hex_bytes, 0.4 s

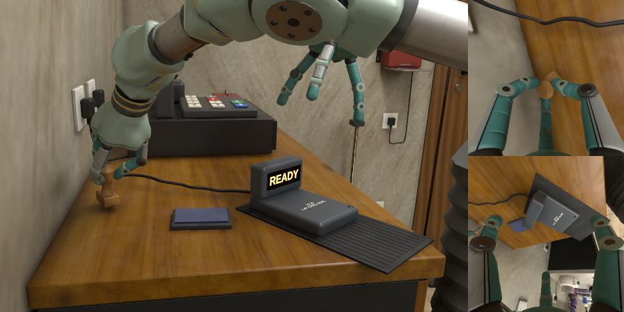R 148 103 734, -26 93 -25, 66 -2 -75, 142, tips 0 -82 147, 71 41 146, -71 41 146. L -222 226 711, -40 84 37, 90 27 35, 24, tips 0 19 147, 18 -10 147, -18 -11 147. Camera 298, 0 27 96, 100 -2 0

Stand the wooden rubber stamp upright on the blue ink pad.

8028047FD8008008000008008008008008008008008008008617CC742800800800EE0800800800800800800800800800
